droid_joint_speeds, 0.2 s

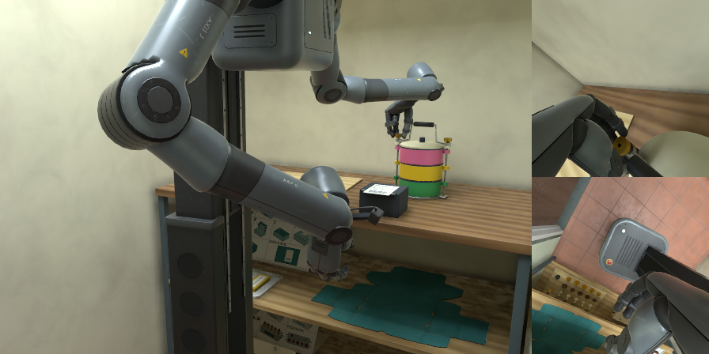R joints -14 45 -51 106 -128 42 -45, 190 -6 886, 14 92 -36, -29 -31 -91, 35, tips 17 21 124, 26 72 125, 6 73 124, -15 73 121. L joints -10 43 31 76 6 -98 99, 223 767 1049, 0 -1 -100, 72 -69 1, 26, tips 17 -26 123, 25 -69 125, 6 -68 124, -13 -40 60. Torso joints 882. Base. Camera 356 -883 1244, -35 91 -21, 93 36 -1

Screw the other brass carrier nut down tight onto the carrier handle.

[-0.01, 0.00, 0.00, 0.00, 0.00, 0.00, 0.00, 0.64, 0.000, 0.000, 0.000, 0.000, 0.000, 0.000, 0.000, 0.000, 0.000, 0.000, 0.000, 0.000, 0.34, 0.06, 0.01, -0.40, -0.07, -0.32, 0.41, 0.73, 0.000, 0.000, 0.000, 0.000, 0.000, 0.000, 0.000, 0.000, 0.000, 0.000, 0.000, 0.000, 0.000, 0.000, 0.000, 0.00]
